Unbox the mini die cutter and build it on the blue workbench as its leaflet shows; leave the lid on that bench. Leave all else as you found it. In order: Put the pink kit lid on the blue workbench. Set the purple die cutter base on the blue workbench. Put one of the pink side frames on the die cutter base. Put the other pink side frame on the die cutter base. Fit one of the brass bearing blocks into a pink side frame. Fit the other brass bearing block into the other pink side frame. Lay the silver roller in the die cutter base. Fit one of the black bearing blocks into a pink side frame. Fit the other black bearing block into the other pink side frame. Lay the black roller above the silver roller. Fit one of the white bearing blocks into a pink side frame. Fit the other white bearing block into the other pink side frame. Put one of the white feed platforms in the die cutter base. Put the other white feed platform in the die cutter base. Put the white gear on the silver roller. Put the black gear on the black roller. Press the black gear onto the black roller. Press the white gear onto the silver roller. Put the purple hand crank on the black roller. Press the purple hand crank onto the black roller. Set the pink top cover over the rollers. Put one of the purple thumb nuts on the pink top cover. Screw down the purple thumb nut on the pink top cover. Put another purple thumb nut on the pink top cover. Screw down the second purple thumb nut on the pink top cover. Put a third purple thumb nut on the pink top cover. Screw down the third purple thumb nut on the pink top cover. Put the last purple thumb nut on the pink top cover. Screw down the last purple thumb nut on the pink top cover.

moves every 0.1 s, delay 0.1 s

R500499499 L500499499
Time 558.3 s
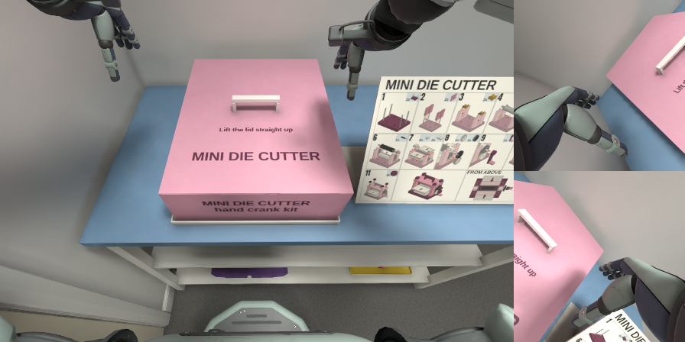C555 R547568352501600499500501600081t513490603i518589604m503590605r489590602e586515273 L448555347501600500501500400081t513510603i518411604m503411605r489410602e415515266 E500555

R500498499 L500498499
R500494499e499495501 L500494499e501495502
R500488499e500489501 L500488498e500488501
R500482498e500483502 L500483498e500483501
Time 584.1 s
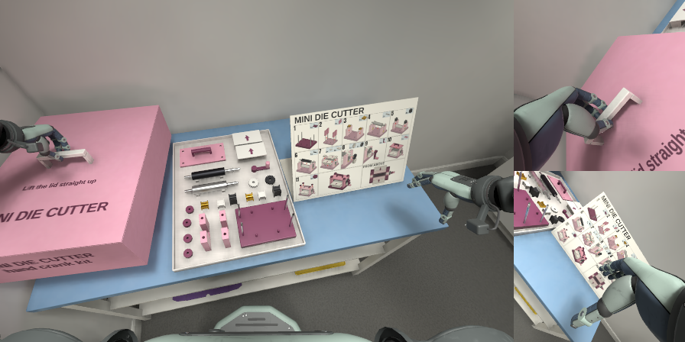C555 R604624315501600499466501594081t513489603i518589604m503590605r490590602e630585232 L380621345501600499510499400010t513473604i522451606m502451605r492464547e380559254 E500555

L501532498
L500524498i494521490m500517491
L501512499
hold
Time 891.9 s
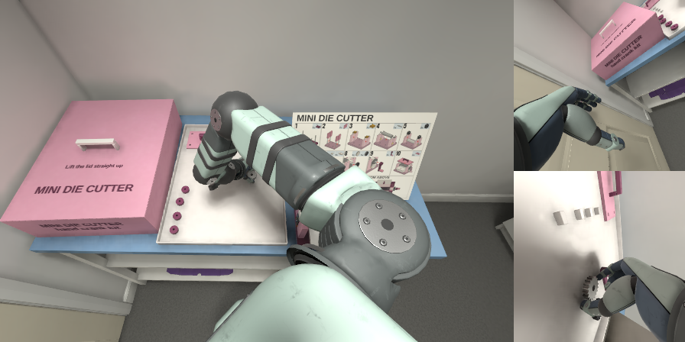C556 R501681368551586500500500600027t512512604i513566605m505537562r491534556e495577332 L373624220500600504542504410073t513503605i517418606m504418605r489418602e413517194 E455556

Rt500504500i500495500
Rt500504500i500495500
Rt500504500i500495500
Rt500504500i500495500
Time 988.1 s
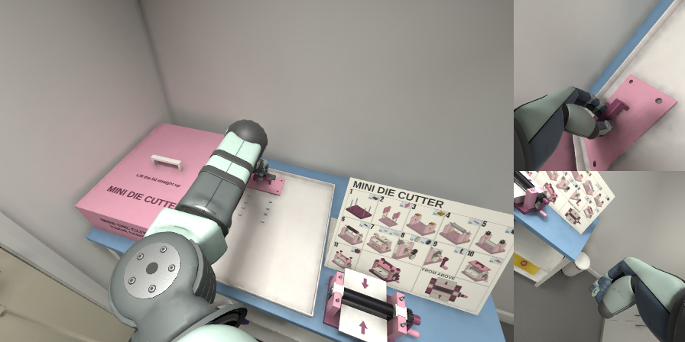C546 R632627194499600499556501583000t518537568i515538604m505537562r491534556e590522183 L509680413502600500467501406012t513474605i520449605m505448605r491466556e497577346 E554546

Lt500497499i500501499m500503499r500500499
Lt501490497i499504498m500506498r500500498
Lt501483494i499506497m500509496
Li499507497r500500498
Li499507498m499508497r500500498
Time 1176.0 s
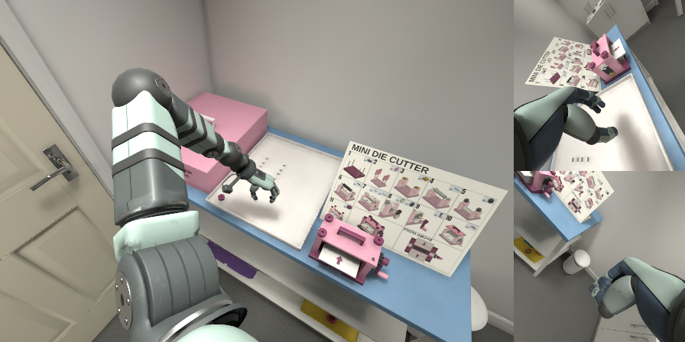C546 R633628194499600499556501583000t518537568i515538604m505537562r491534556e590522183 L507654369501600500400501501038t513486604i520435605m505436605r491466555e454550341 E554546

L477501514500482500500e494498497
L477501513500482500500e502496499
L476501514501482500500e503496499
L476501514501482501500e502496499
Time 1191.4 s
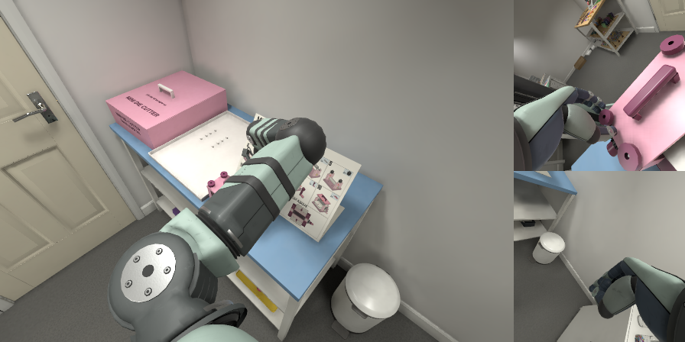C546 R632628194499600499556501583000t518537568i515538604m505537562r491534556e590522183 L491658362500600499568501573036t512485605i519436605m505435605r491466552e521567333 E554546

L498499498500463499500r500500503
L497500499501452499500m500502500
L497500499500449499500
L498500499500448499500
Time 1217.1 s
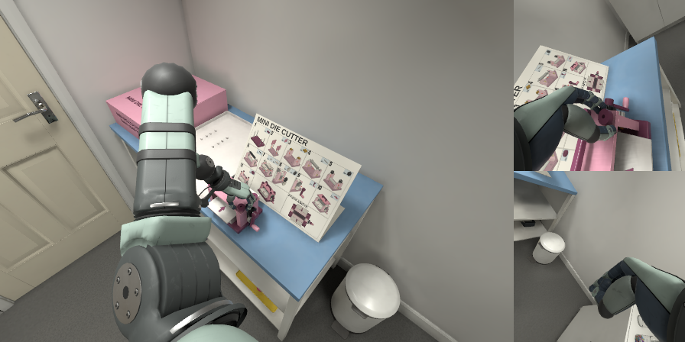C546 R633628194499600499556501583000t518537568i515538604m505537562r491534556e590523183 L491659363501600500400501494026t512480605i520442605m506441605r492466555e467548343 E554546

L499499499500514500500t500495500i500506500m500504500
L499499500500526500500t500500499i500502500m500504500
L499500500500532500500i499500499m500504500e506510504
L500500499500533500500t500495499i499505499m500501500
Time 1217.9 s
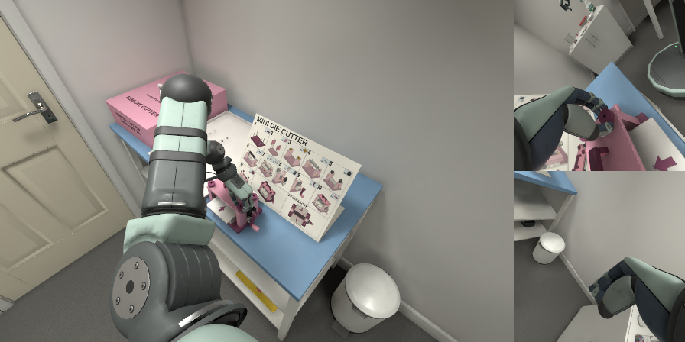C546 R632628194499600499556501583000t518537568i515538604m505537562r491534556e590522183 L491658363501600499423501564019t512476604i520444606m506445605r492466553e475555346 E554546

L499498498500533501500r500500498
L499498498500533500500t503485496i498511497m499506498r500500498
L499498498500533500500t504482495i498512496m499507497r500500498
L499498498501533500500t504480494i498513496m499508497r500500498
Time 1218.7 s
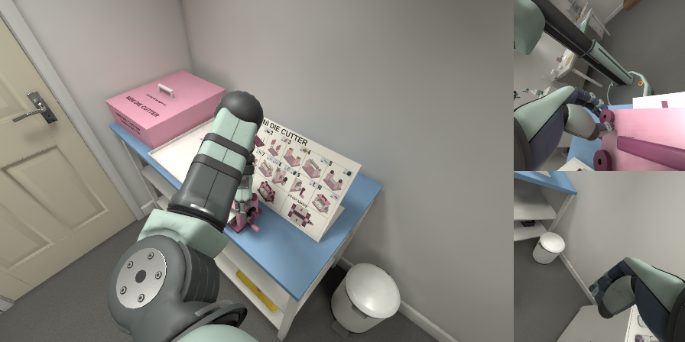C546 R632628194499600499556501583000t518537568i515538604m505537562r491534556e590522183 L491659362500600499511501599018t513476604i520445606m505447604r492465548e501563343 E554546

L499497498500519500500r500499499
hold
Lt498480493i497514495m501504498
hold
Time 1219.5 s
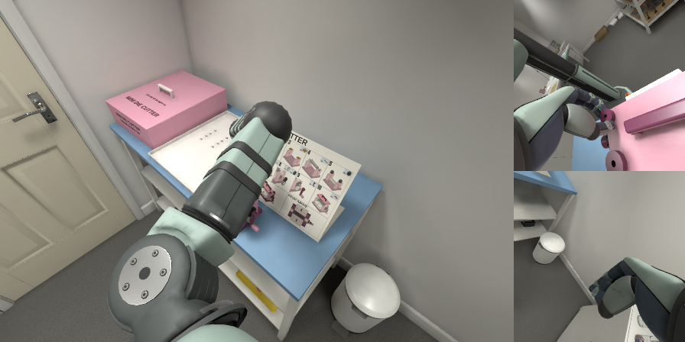C546 R632628194499600499556501583000t518537568i515538604m505537562r491534556e590522183 L491659362501600499539501592018t515476604i520444606m505447604r492464547e511565339 E554546

L499497499500513501500t500467484
L498497499501514500500
L498497499501514500500
L499497499501513500500
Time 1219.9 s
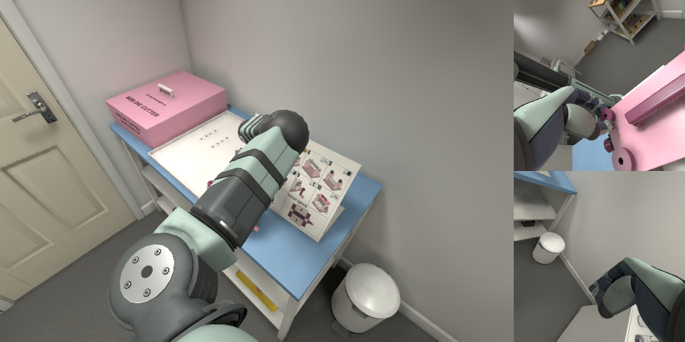C546 R632628194499600499556501583000t518537568i515538604m505537562r491534556e590522183 L491659361500600499557501582018t515476604i520444606m505447604r492464547e519567335 E554546

L499497499500513500500
L499497499500510500500
L498497500501507501500t497467484i497522491
L498497500501506500500
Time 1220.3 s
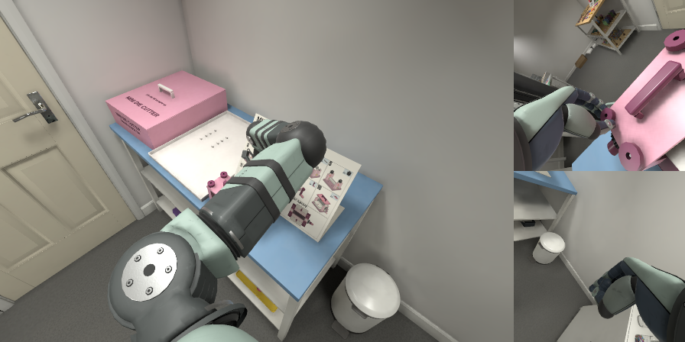C546 R632628194499600499556501583000t518537568i515538604m505537562r491534556e589522183 L491659361500600499569501573018t517476604i520444606m505447604r492464547e524569331 E554546

L498497500501505500500
L498497500500505500500
L499497500500505500500t495468484
hold
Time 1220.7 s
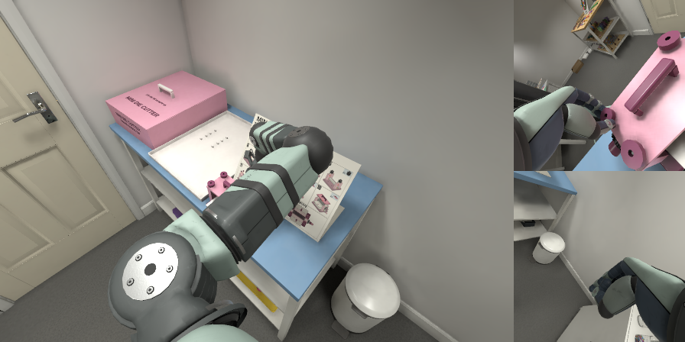C546 R632628194499600499556501583000t518537568i515538604m505537562r491534556e589522183 L491659361500600499574501568017t517475604i517444606m505448604r492464547e526570329 E554546

Lt493468484i500523491
hold
hold
L499499499500500500500
Lt492468484
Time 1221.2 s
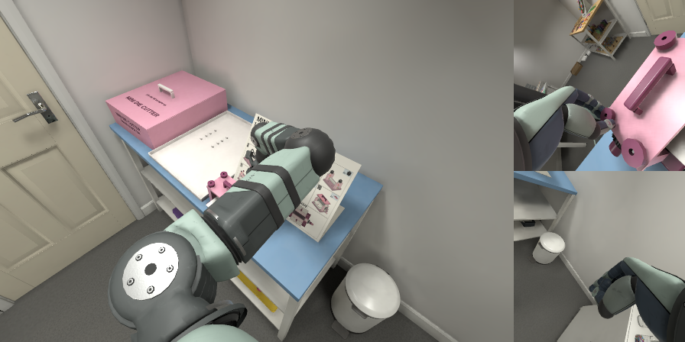C546 R632628194499600499556501583000t518537568i515538604m505537562r491534556e590522183 L491659361500600499574501567017t517475604i515444606m504448604r492464547e526571329 E554546

hold
Lt491468484i502523491
L499499499500500500500
Lt490468484m500510496
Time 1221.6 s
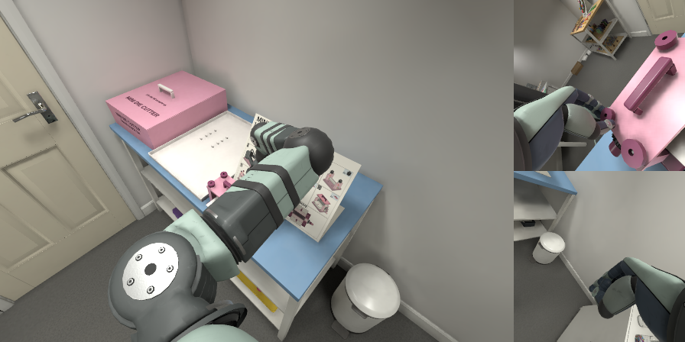C546 R632628194499600499556501583000t518537568i515538604m505537562r491534556e590522183 L491659361500600498574501568018t515476604i519444606m505447604r492464547e525570330 E554546

Li497520493
hold
Li495517494m501512495
hold
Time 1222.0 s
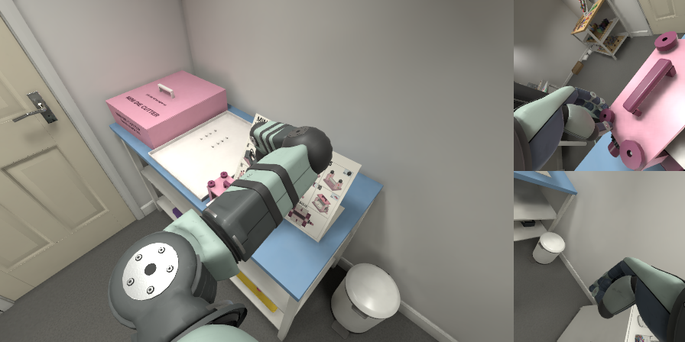C546 R632628194499600499556501583000t518537568i515538604m505537562r491534556e590522183 L491659362500600498573501568017t511475604i522445606m504446605r492464547e525570330 E554546

Lt496480493i497511497m501508497
L499498498501501500500t500497499i499502499m500501499
L500497500502500500500t510510504i500499500m499498500
L501498501501499500500t508515505i500498500m499496501
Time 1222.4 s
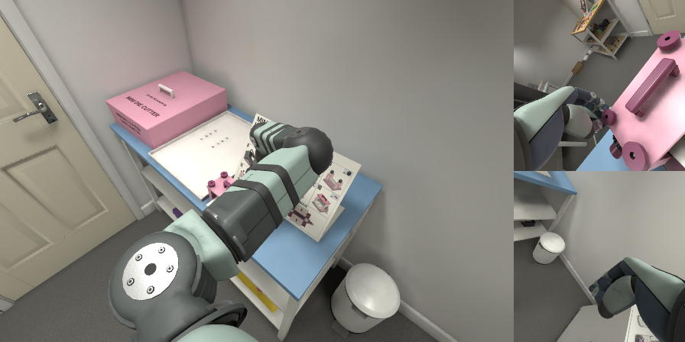C546 R632628194499600499556501583000t518537568i515538604m505537562r491534556e590522184 L491658361500600498573501568003t503463599i522446606m505449604r492464547e526570330 E554546

L500498502501497500500t507513504i500498500m499496501
L498495502500494500500
L498490501500492500500t503509501i500496499m499495500
L498484499500490500500t501509500i499493499m500492500r500501503
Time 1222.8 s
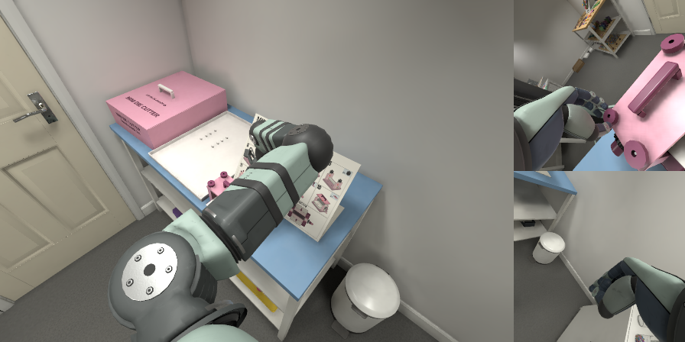C546 R632628194499600499556501583000t518537568i515538604m505537562r491534556e590522183 L491656361499600499569501572020t511476604i522443606m504444605r492464547e524567331 E554546

L498482498500489500500t501509500i499492499m501490500r500502505
L498485498500491500500i498495500m502494500r500502506
L499490499500494500500r500501505
hold
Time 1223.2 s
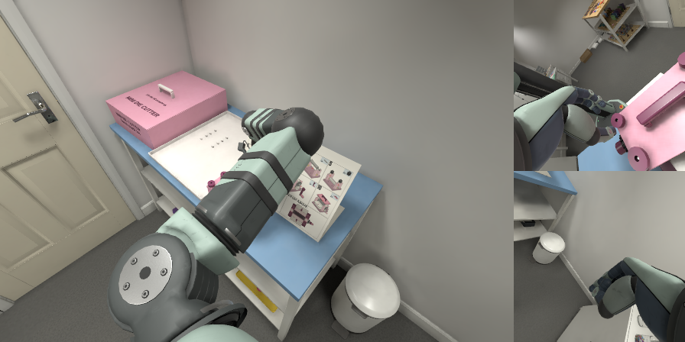C546 R632628194499600499556501583000t518537568i515538604m505537562r491534556e590522183 L491650362499600499558501581038t512485604i521435605m505435605r492466552e520561334 E554546

Lr500500502
hold
hold
L500498499500495499500t501503500i500497500m500497500
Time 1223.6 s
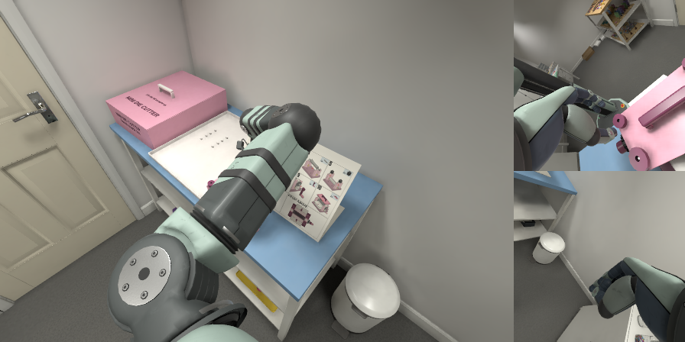C546 R632628194499600499556501583000t518537568i515538604m505537562r491534556e590522183 L491650361499600499557501582039t512486604i520435605m505435605r492466555e519561334 E554546

L502496499500490499500t501507500i500494500m500493500
L503495500500486500500t501510500i500490500m500490500
L504495500500483500500
L504494499501481500500
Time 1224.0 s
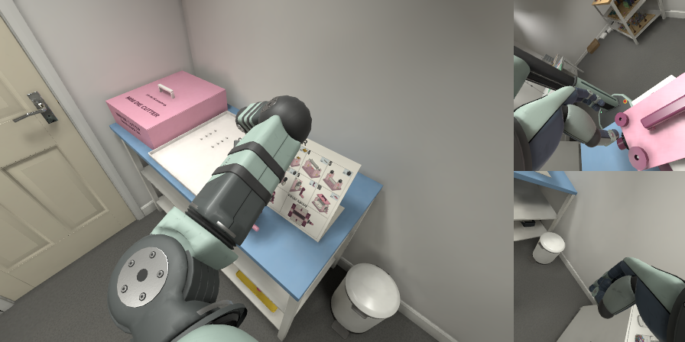C546 R632628194499600499556501583000t518537568i515538604m505537562r491534556e590522183 L493648362500600499543501590054t513494604i520427605m505428605r492466555e511557338 E554546

L505494499501481500500
L505494499500481500500
L505494499500481499500
L505494499500481499500
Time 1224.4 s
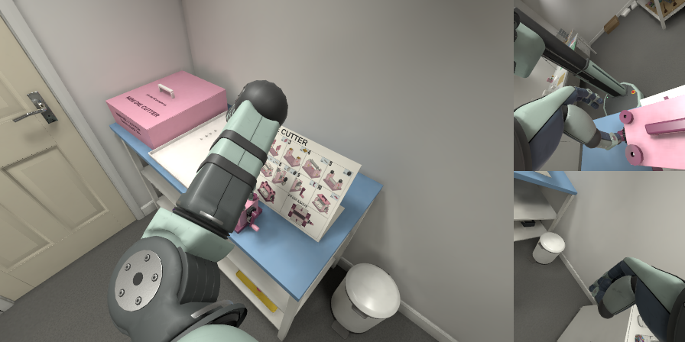C546 R632628194499600499556501583000t518537568i515538604m505537562r491534556e590522183 L495645362499600499516501599059t513496604i520425605m505425605r492466555e501552341 E554546

L505494499500481500500
L505494499500481500500
L505493499500481500500
L506493499500481500500
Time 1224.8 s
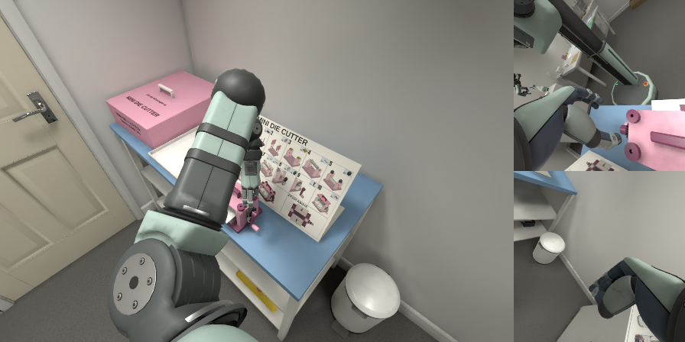C546 R632628194499600499556501583000t518537568i515538604m505537562r491534556e590522183 L498643362500600499487501599059t513496604i520425605m505425605r492466555e492549342 E554546

L506494499501480499500
L505494499501481499500
L505494498500481500500
L505494499500481500500
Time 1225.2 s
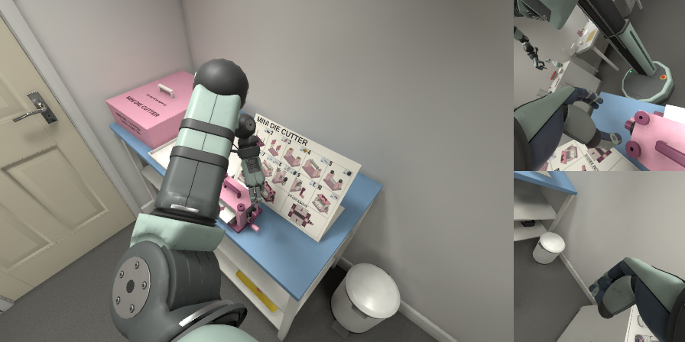C546 R632628194499600499556501583000t518537568i515538604m505537562r491534556e590522183 L501640362500600500460500591059t513496604i520425605m505425605r492466555e487544342 E554546

L505493499500481500500
L505493499500481500500
L506493499500481499500
L506494499501480499500
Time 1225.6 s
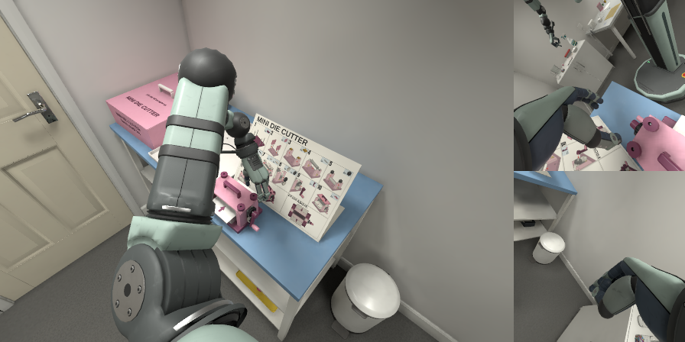C546 R632628194499600499556501583000t518537568i515538604m505537562r491534556e590522183 L504638362500600499435500576059t513496604i520425605m505425605r492466555e482540340 E554546

L505494499501480500500
L505493499500481500500
L506493499500481500500
L506493499500481500500
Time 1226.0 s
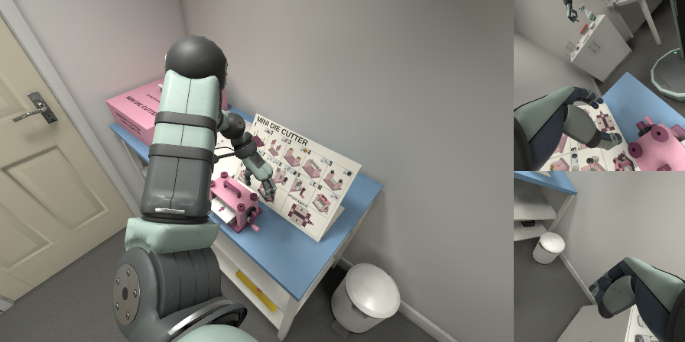C546 R632628194499600499556501583000t518537568i515538604m505537562r491534556e590522183 L506635362500600500416500554059t513496604i520425605m505425605r492466555e480535337 E554546

L506493500500481500500
L505493500500481500500
L505493499500481500500
L506494499500481500500
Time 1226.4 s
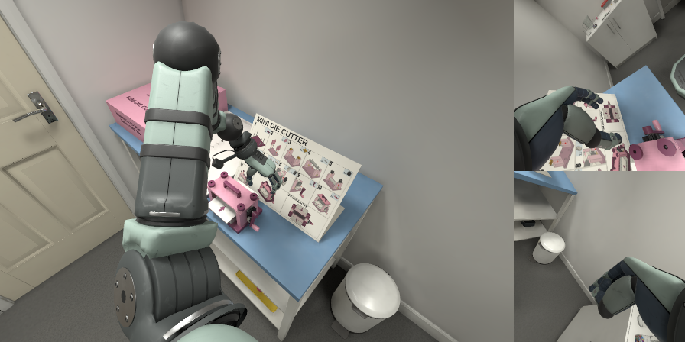C546 R632628194499600499556501583000t518537568i515538604m505537562r491534556e590522183 L509633362499600499404500528059t513496604i520425605m505425605r492466555e479530334 E554546

L506493499501481500500
L505493499501481500500
L505493500500481500500
L506494500500481499500
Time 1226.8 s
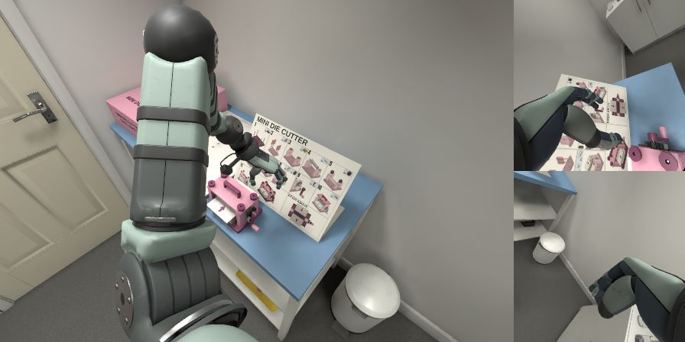C546 R632628194499600499556501583000t518537568i515538604m505537562r491534556e590522183 L512630362499600500400499499059t513496604i520425605m505425605r492466555e480524329 E554546

L505494499500483499500
L504495499500486500500
L503496500500490500500
L501498500500495500500
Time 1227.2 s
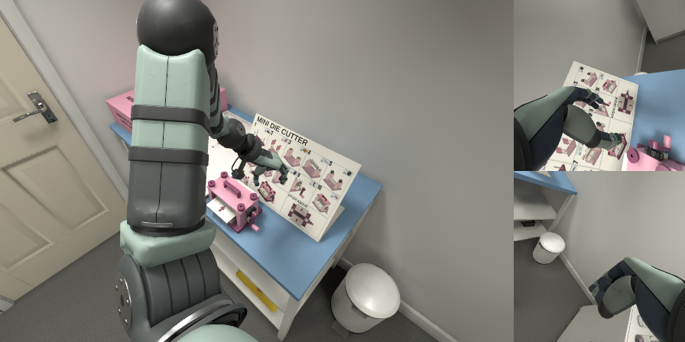C546 R632628194499600499556501583000t518537568i515538604m505537562r491534556e590522183 L514628363499600499403499476059t513496604i520425605m505425605r492466555e481521326 E554546

hold
L499499499
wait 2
Rt499501507i499509503m500500504r500500501
Rt498493524i498525504m499504519r500499511
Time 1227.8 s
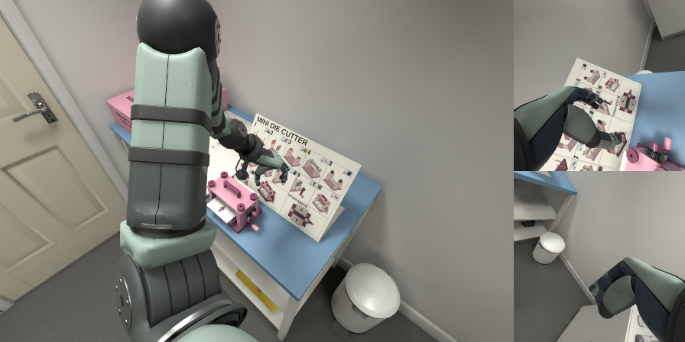C546 R632628194499600499556501583000t518537568i515538604m505537562r491534556e590522183 L514627363500600499404499473059t513496604i520425605m505425605r492466555e481521325 E554546

Rt496473536i499539503m498524537r499509534
Rt496457529i502538500m499544537r498534545
Rt497460513i503531496m500544523r498555534
Rt498474500i503518496m499529508r499544515
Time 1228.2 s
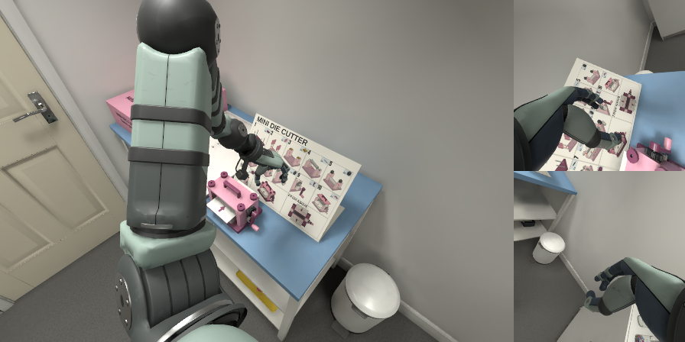C546 R632628194499600499556501583051t514507605i515576607m504565603r490550597e590523183 L514627363500600499404499473059t513496604i520425605m505425605r492466555e481521325 E554546

Ri503510497m500516500r500525501
Rr500511498
Ri501502499
Rm500502500
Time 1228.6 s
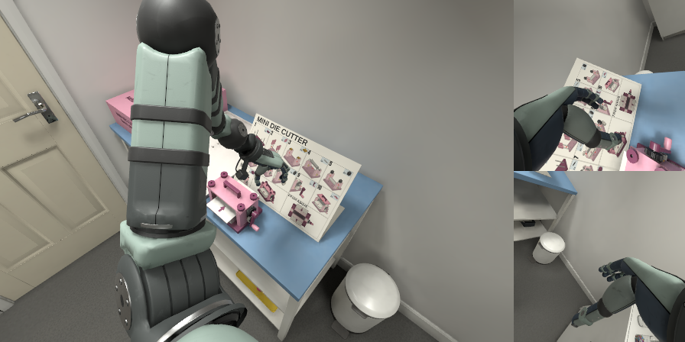C546 R632628194499600499556501583081t512490603i518587605m504588605r489588603e590522183 L514627363500600499404499473059t513496604i520425605m505425605r492466555e481521325 E554546

hold
hold
hold
hold
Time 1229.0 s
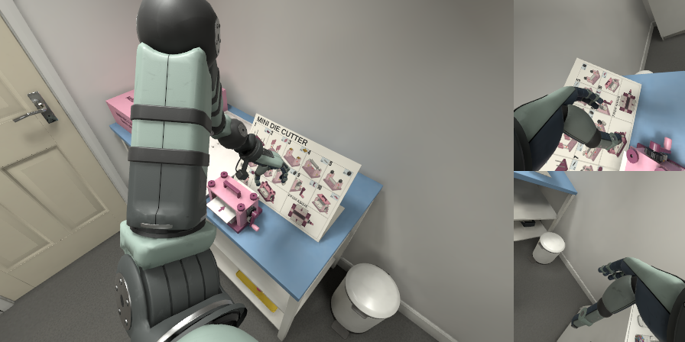C546 R632628194499600499556501583081t512490603i518585605m504590605r489590602e590522183 L514627363500600499404499473059t513496604i520425605m505425605r492466555e481521325 E554546

hold
hold
hold
hold
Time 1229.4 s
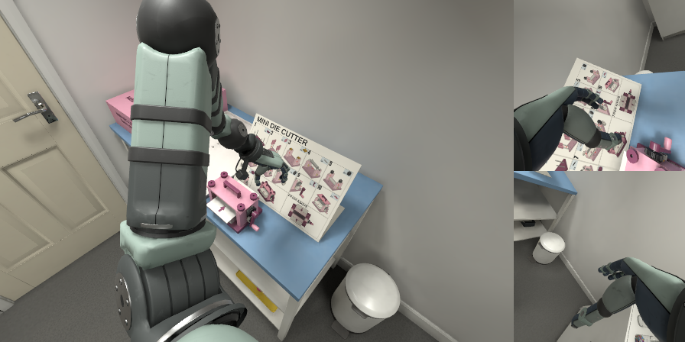C546 R632628194499600499556501583081t512490603i518585605m504590605r489590602e590522183 L514627363500600499404499473059t513496604i520425605m505425605r492466555e481521325 E554546

done
